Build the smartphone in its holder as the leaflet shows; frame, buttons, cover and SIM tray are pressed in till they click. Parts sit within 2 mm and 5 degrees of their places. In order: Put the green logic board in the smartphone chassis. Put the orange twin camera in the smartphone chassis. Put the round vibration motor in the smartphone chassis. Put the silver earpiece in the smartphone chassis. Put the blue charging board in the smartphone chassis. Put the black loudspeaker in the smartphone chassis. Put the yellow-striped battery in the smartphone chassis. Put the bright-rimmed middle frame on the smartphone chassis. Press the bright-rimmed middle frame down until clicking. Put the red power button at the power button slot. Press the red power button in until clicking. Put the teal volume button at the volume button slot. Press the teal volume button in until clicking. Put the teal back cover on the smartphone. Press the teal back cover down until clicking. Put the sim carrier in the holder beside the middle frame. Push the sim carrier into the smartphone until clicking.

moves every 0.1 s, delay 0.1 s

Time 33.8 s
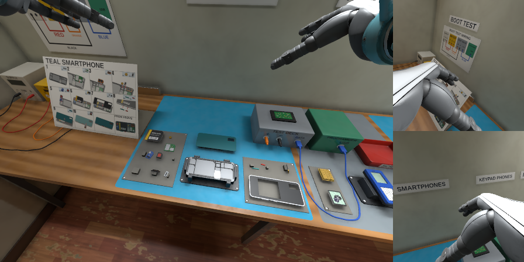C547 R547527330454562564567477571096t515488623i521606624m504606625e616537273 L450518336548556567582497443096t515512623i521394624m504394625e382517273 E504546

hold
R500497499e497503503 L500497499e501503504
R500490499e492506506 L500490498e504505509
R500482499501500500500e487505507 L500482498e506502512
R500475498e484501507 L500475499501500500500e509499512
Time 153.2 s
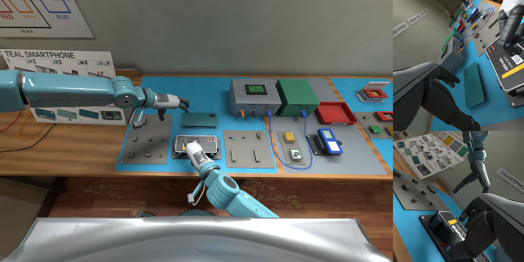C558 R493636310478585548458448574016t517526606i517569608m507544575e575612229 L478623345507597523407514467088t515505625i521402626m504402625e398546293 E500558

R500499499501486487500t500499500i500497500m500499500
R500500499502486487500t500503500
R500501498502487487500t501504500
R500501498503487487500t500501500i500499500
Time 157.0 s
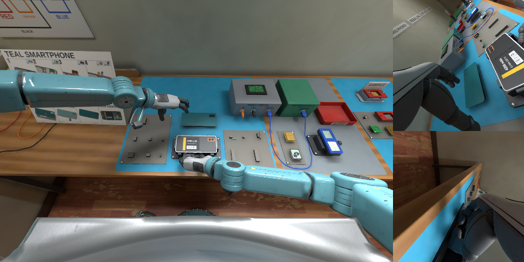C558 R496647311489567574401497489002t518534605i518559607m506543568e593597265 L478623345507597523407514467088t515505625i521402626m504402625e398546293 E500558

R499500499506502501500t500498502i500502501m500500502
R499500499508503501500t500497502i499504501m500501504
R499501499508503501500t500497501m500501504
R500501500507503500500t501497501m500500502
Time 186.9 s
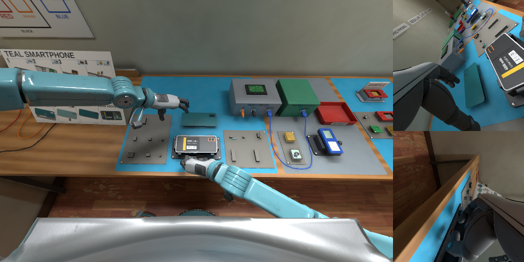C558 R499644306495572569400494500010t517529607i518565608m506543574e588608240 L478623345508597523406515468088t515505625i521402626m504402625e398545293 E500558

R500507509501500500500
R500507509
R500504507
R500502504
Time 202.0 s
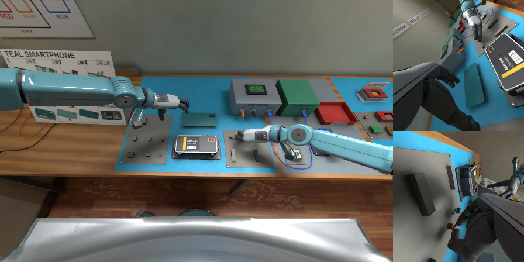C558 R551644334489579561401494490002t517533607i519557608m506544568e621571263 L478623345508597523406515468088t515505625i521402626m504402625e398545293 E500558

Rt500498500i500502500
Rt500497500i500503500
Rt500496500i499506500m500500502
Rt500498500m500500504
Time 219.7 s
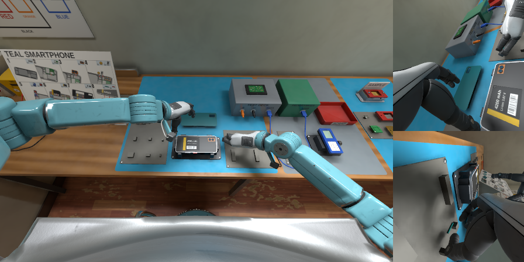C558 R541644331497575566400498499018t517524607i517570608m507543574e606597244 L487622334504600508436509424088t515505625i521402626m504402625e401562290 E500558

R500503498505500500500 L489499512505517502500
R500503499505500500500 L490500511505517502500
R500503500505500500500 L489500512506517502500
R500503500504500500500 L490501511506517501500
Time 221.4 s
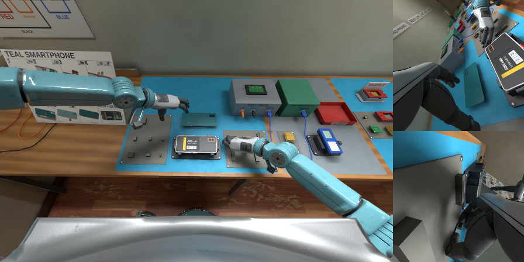C558 R541648331497566575400498499014t516526606i517567608m507543574e606598241 L478623345507597523406515468088t515505625i521402626m504402625e399545294 E500558

Rt501502500i500495500
Ri501495500
Rt500499500i500499499
Rt501501499i501497498m500500498
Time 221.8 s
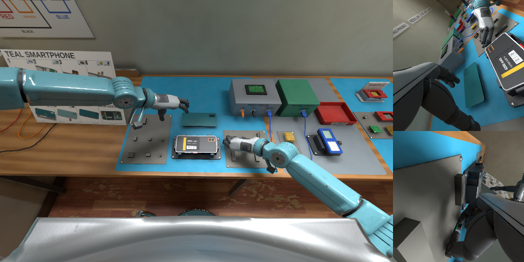C558 R541647331497566575400498498011t517528606i518564608m507543574e606598241 L478623345507597523406515468088t515505625i521402626m504402625e399545294 E500558

Rm500500497
Rt501503499i501496498m500500497
Rm500500497
hold
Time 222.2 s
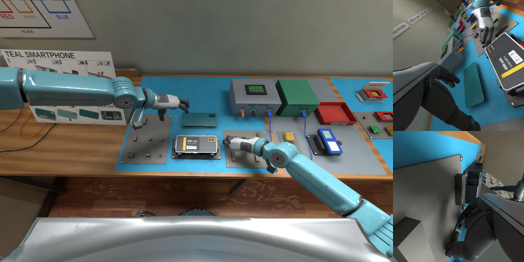C558 R541647331497566575400498499011t517528606i518564608m507543571e606598241 L478623345507597523406515468088t515505625i521402626m504402625e399545294 E500558

Ri501495498m500500497
R500501500
R500497499m500500497
R500493498
R499486498t500501499m500501498
R497481497t499500499i500496499
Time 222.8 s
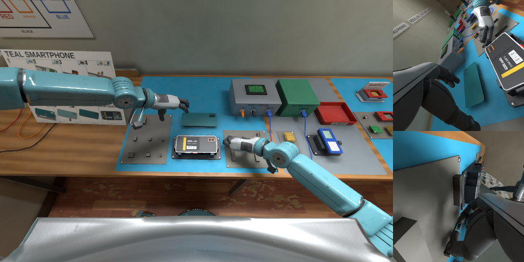C558 R541646331497566575400498498010t518529606i518564608m507544566e606597240 L478623345507597523406515468088t515505625i521402626m504402625e399545293 E500558

R487475493501500500500m500500501
R475472489
R463477485502500500500m500500502e471521487
R456484483502500500500 Le501497501
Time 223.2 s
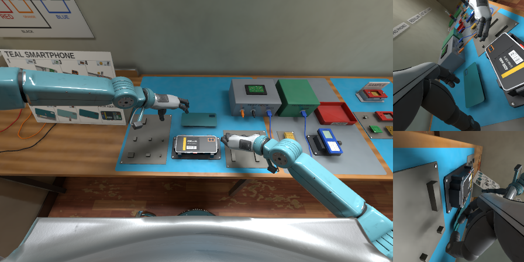C558 R535636328497565576400498498011t517528606i518564608m507544566e604599237 L478623345507597523406515468088t515505625i521402626m504402625e399545293 E500558

R453491481502500500500
R452496480503500500500
R451502480503500500500
R452506480
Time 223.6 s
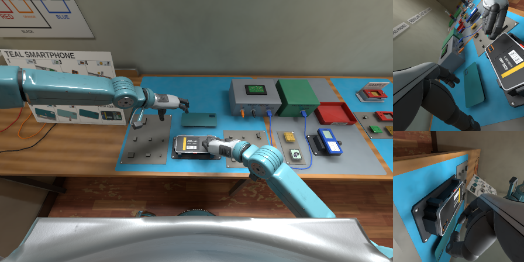C558 R516632320497563578400498498011t517528606i518564608m507544567e587608231 L478623345507597523406514468088t515505625i521402626m504402625e399544294 E500558

R454510481502500500500
R457513483502499500500e470505489
R469515487e481503494
R482514493501500500500e489501495
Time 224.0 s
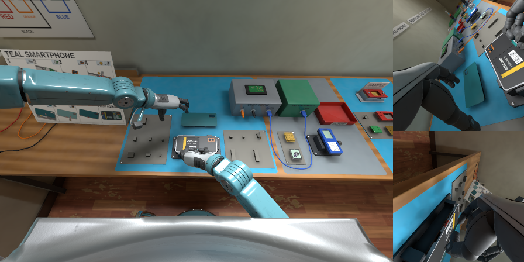C558 R497635312498560580400498498011t517528606i518564608m507544567e571612224 L478623345507597523406514468088t515505625i521402626m504402625e399544294 E500558

R492511496e494500496
R496506498e498500498
hold
hold
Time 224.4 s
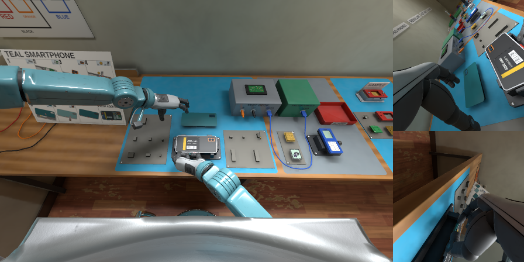C558 R491640310498559580400498498011t517528606i518564608m507544567e567612223 L478623345507597523406515468088t515505625i521402626m504402625e399544294 E500558

hold
hold
R501500500499500500500
hold
R500500501499500500500
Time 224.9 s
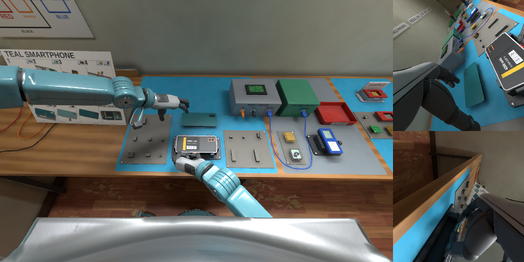C558 R491640310497560580400498498011t517528606i518564608m507544567e567612223 L478623345507597523406515468088t515505625i521402626m504402625e399544294 E500558

R500499501499500500500
R500499501499500500500
R500499501499500500500
hold
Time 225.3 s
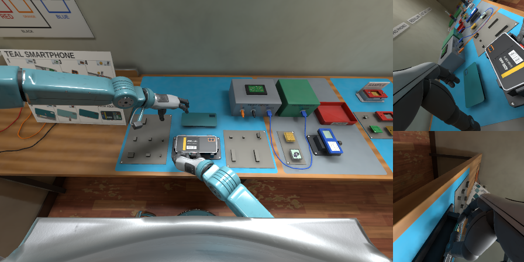C558 R491640310497561579400498498011t517528606i518564608m507544567e567612224 L478623345507597523406515468088t515505625i521402626m504402625e399544294 E500558

R500500500499500500500
R500500500498500500500
hold
R500499501499500500500
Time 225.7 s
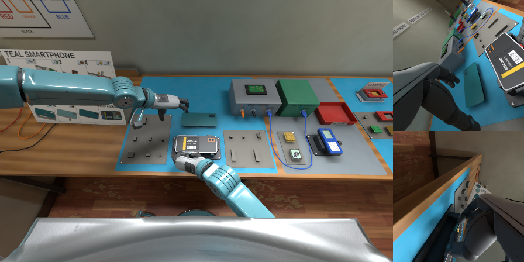C558 R491640310498563578400498498011t517528606i518564608m507544567e567613224 L478623345507597523406515468088t515505625i521402626m504402625e399544294 E500558

hold
R500500501499500500500
hold
R500500502e503500506
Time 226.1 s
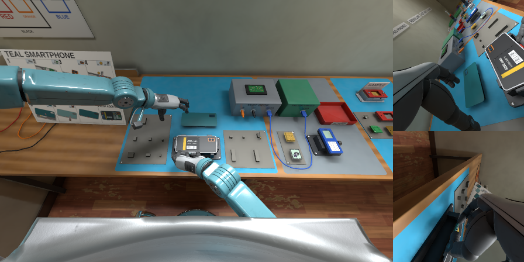C558 R491639310497564577400498498011t517528606i518564608m507544567e567613225 L478623345507597523406515468088t515505625i521402626m504402625e399544294 E500558

hold
hold
hold
Rt500501500i500498499
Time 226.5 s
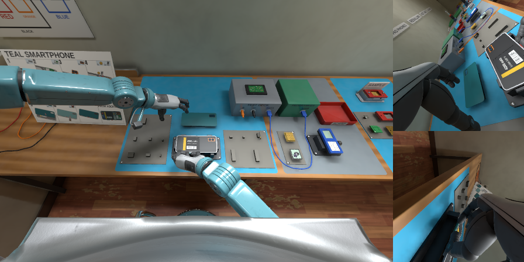C558 R491639311498564577400498498011t517528606i518564608m507544567e568613227 L478623345507597523406515468088t515505625i521402626m504402625e399544294 E500558

Rt501500500i500499500
Rt500499500i500501500
Rt500498500i500502500
Rt499498500
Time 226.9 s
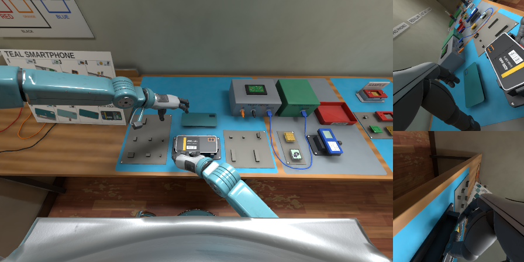C558 R491639311498564577400498498012t517527606i518564608m507544567e568613227 L478623345507597523406515468088t515505625i521402626m504402625e399544294 E500558

Rt500499500i500503500m500500503
Rt500501500m500499504
Rt500501500
Rm500500501
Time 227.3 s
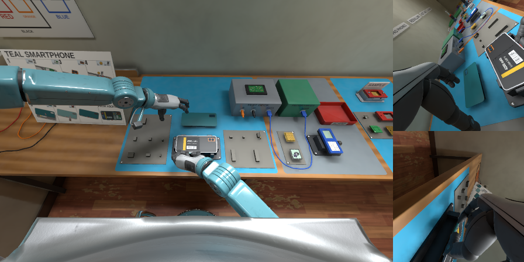C558 R491639311498564577400498498014t517526606i518567608m507544571e568613227 L478623345507597523406515468088t515505625i521402626m504402625e399544294 E500558

Rm500500501
Rm500500502
R500499498i500500499 L501499499500499500500
R501496495m500500502 L502497497499497500500
R504493496498502500500t500495500i499505500 L502497495498494500500
R509490500495506500500t499492500i499508500e501500502 L503497494497492500500
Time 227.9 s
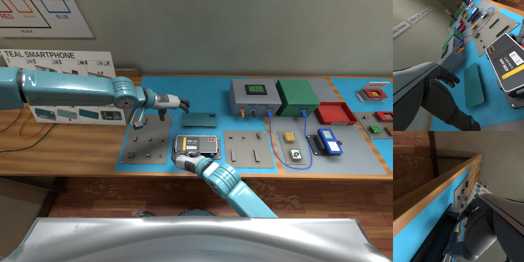C558 R491639310498564577400498498014t517527606i518567608m507543573e568613226 L478623344507597523407515467088t515505625i521402626m504402625e398545293 E500558

R514489505492509500500i499507500e502501508 L504498493496491500500
R519490508490512500500e502501511 L505499493496489499500
R522492509488514501500e502500512 L506499492496489499500
R523494509488515502500e503500513 L505500492496489499500
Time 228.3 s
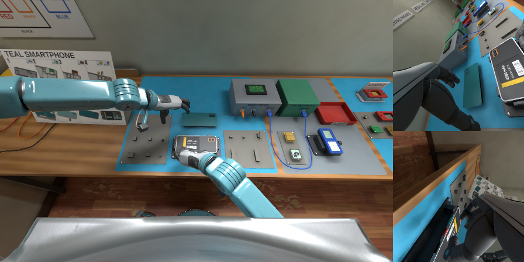C558 R497635311506572570401499510025t516519606i516575608m507543574e568613228 L480622341504598518413513453088t515505625i521402626m504402625e397550291 E500558

R523496510489515503500e505500514 L505500492496489499500
R523497510489515503500e507499515 L505501492496489499500
R523496510489515504500e508498516 L505501492496489498500
R523497509489514504500e510497516 L505501492496489498500
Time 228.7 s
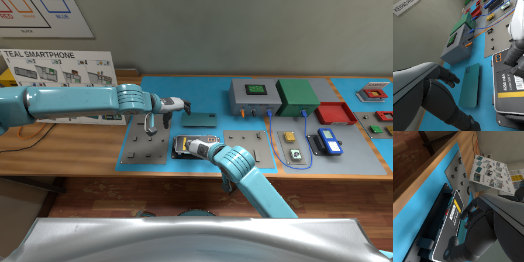C558 R508633314517583554405499532026t516519606i516575608m507543574e571612234 L482622337503599513422511439088t515505625i521402626m504402625e397555290 E500558

R524498509489514505500e508498514 L505502491497489498500
R524498510489514506500e503499509 L506502491497489498500
R523499510490515506500e500499506 L505502491496489498500
R523499510490515506500e499499504 L505502492496489498500
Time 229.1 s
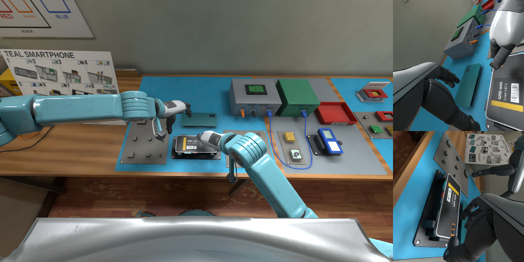C558 R518632318520591535414499552026t516519606i516575608m507543574e574612239 L484622334505600508433509426088t515505625i521402626m504402625e398560289 E500558

R524500509490514507500 L505503492497489498500
R525500509491514508500 L505503492497489498500
R525500509492515508500 L505503491497489497500
R525501509492515508500e511497506 L505504491497489497500
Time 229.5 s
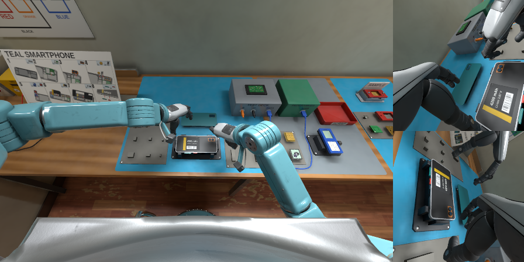C558 R528633321515597518427499569026t516519606i516575608m507543574e574611241 L486623330507600504447507416088t515505625i521402626m504402625e400564289 E500558

R525501509492514508500e515496507 L504504492497489497500
R526501510493514509500e510498504 L504505492497489497500
R525502509494515510500e504499500 L505505491497489497500
R525502508494515510500 L505506491497489497500
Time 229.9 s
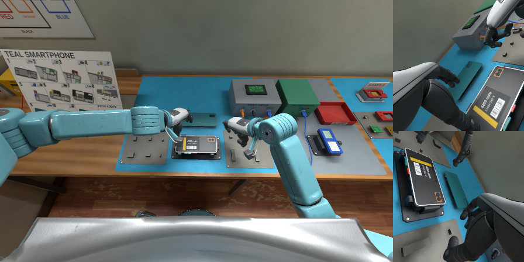C558 R538633325505600504444500583026t516519606i516575608m507543574e578610243 L488625326511599501462505408088t515505625i521402626m504402625e402569288 E500558

R526503508494514510500 L505506491498489497500
R526504508495514511500 L504508491498489497500
R525504508496515511500 L504509492498490497500
R525504508497515511500 L504511492498490496500e506511497
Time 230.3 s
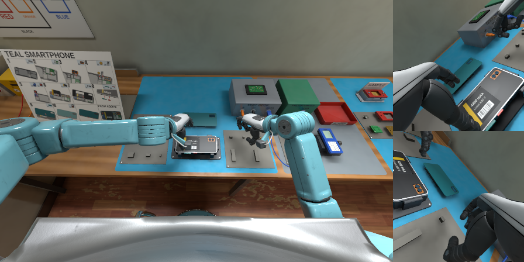C558 R549634328489599496463500593026t516519606i516575608m507543574e579610242 L491628322516599500478503403088t515505625i521402626m504402625e405575286 E500558

R526505508497514511500 L504513493498492497500e506510496
R526506507497514511500 L503515495499494498500e505510495
R525507507498514511500 L501514498
R525509506499514511500 L500512498500499500500
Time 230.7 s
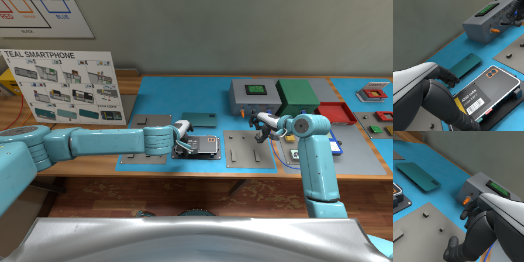C558 R559636331472596495484500599026t516519606i516575608m507543574e580610241 L492633320520598499490501401088t515505625i521402626m504402625e407579284 E500558

R522510506500513509500 L500509500
R515512504500509507500 L500507500
R509510503500505504500 L500506500
R505506501 L500504500
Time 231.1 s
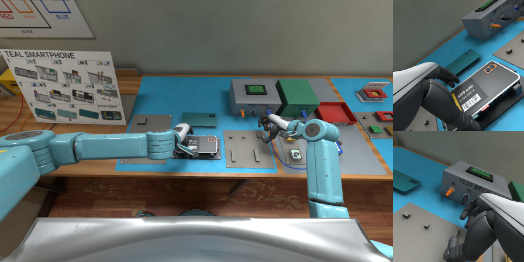C558 R567640334458591500501501600026t516519606i516575608m507543574e579610240 L492637319520598499491501400088t515505625i521402626m504402625e408581283 E500558

R501502501500501500500 L500502500
R500501500 L500501500
hold
hold
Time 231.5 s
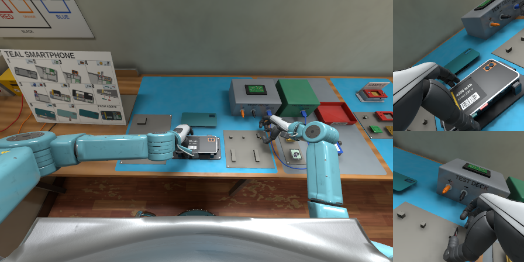C558 R568642334457590501504501600026t516519606i516575608m507543574e579610240 L492639319520598499491501400088t515505625i521402626m504402625e408582283 E500558

hold
L500499500
L500498500500500499500t500498500i500502500m500503500
Lt500496500i500504500m500505500
Li500504500m500505500
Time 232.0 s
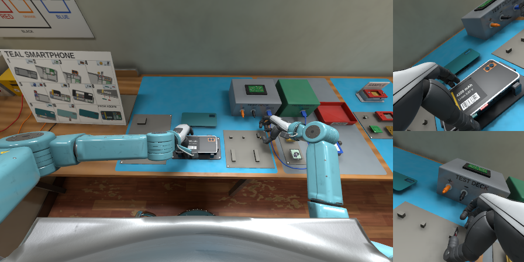C558 R568642334457590501504501600026t516519606i516575608m507543574e579610240 L493638319521598499491501400087t515504625i521403626m504402625e408582283 E500558

Lt500497499i500504499m500505500
Lt500497499i500504499m500505500
Lt500501500i500499500m500505500
Lt500494501i500505501m500502500
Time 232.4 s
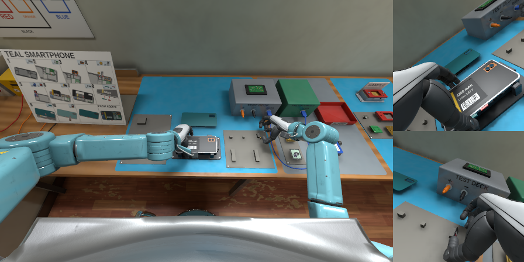C558 R568642334457590501504501600026t516519606i516575608m507543574e579610240 L492638319521598499491501400078t516501624i521407625m504409625e408582283 E500558

Lt501474500i499517501m500507500
Lt502453493i499530497m500514498
Lt504440484i499540493m500521497
Li499540493
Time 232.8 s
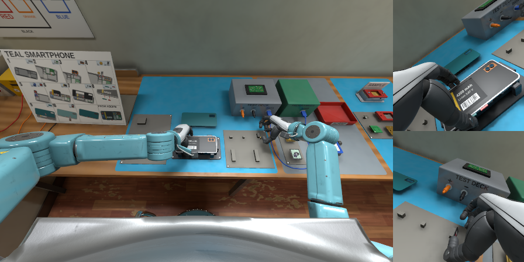C558 R568642334457590501504501600026t516519606i516575608m507543574e579610240 L492638319521598499491501400072t516497625i521409625m504410625e408582283 E500558

Lt504441483i500541492m500522496
Lt503454491i500532496m500517498
Lt500484500i500511501m500506500
Lt500501500i499500500m500499500
Lt500501500i500499500m500499500
Lt500501500i500498500m500498500
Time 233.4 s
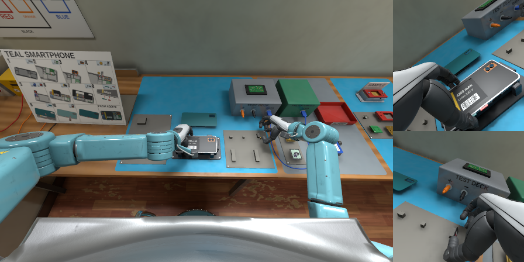C558 R568642334457590501504501600026t516519606i516575608m507543574e579610240 L493638319521598499491501400074t516498625i521408626m504409625e408582283 E500558

Lt500501500i500498500m500498500
Lt500505500i500495500m500493500
Lt500505500m500494500
hold
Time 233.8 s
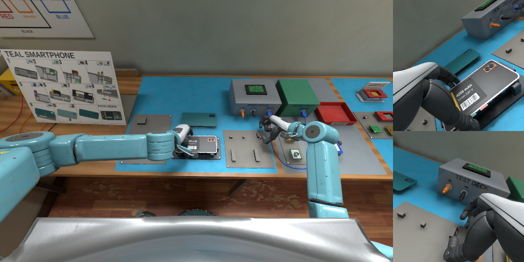C558 R568642334457590501504501600026t516519606i516575608m507543574e579610240 L493638319521598499491501400081t516501625i521404625m504405625e408582283 E500558

hold
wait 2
L501492503
L504484508500499501500
L510484522500498504500
